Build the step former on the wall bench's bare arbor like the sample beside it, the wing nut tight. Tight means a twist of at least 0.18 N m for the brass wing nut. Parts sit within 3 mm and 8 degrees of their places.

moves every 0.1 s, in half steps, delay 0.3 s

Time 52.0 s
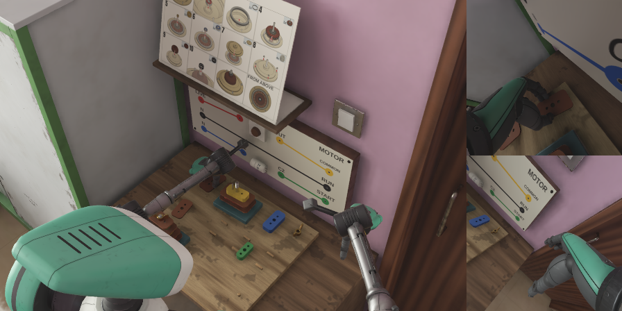C546 R571778449500600499547501588096t515488623i521606624m504606625r487607622l472604602e562719343 L479836548506600505572499430032t515476624i523430625m506427625r491460559l479460553e433784467

L500472500500506500500l500499499
L500464500500512500500r500499499
L500462500498522501500r500498499
L500462500500532503500
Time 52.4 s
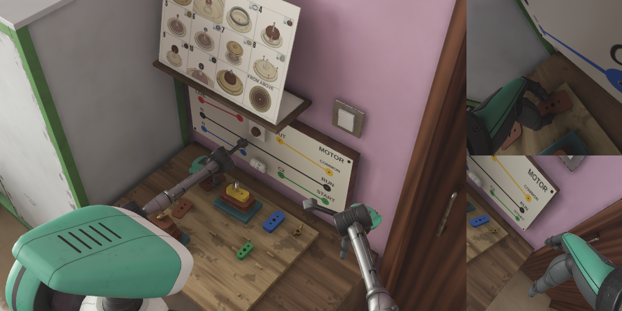C546 R571778449500600499547501588096t515488623i521606624m504606625r487607622l472604602e562719343 L478833548506600505571499430031t515476624i523432625m506427625r490459557l479459552e431785468

L500462500500538503500t500494499i500502500m500506499
L500460500501538502500
L500462500501536502500t499504501i500500501m500500501r500503510l501503508
L500460500500536503500t500501502i500503501m500503502e463498511
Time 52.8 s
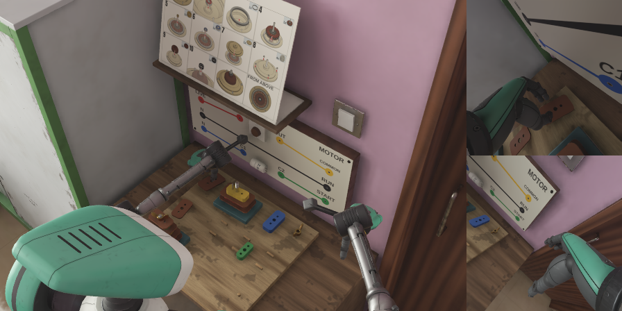C546 R571778449500600499547501588096t515488623i521606624m504606625r487607622l472604602e562719343 L478824548505600504554500416024t516471623i523432625m506431624r490457556l478458551e424788469

L500462500500536503500m500503501
L500470500501528502500t500497501i500506500m500505500
Lt500495500i500506500m500506500
Lt500495500i500506500m500505500
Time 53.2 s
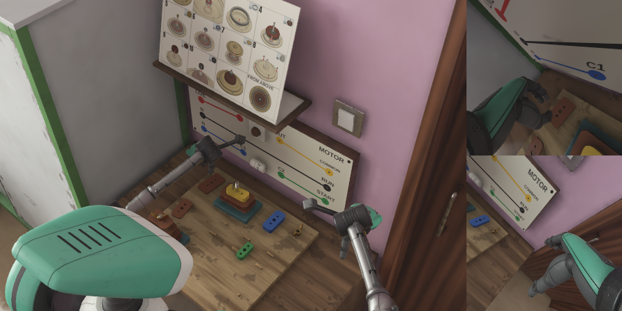C546 R571778449499600499547501588096t515488623i521606624m504606625r487607622l472604602e562719343 L478817548504600503533502406023t515472624i523434626m506433626r490460565l479461558e417788471

Lt500495500i500506500m500505500
L500500500500500500500t500495500i500507500m500506500
Lt500495500i500507500m500505500
Lt500495500m500506500
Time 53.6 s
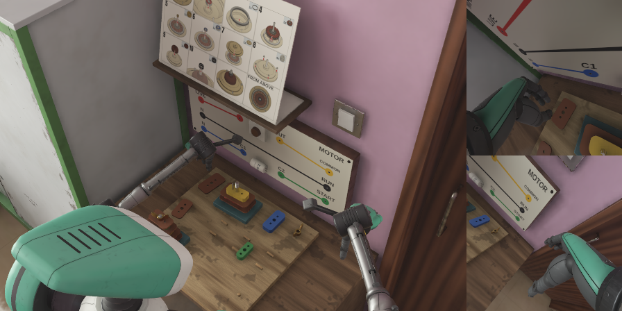C546 R571778449500600499547501588096t515488623i521606624m504606625r487607622l472604602e562719343 L478814548504600504524502403011t515467625i523441626m506440626r490460566l479461559e415788472

L499502498t500502500i500496499m500497500
L500518497t500509500i500490499m500490500
L500534497500498500500t500515500i500488499m500484500
L500540497500490500500t500517500i500481500m500483500
